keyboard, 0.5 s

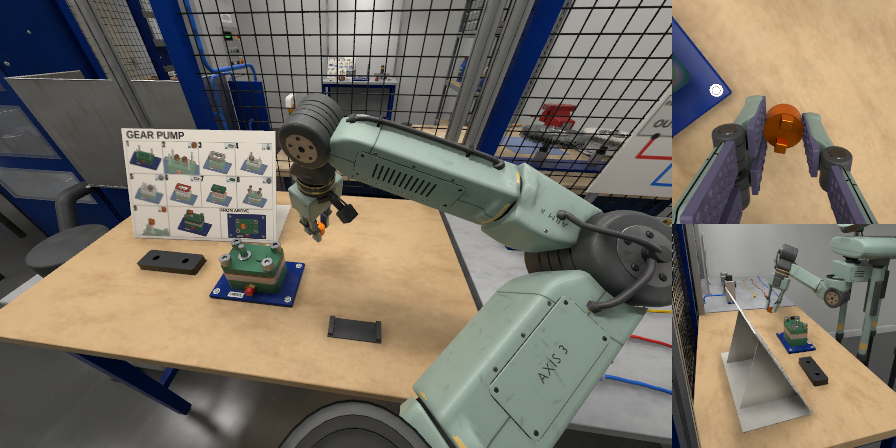R -39 320 386, -4 94 35, 67 -24 70, 26. Base. Camera 1296, 0 63 78, 100 0 0

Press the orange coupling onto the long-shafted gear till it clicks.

> a114 r22 s39 k13 q33 l9 x26
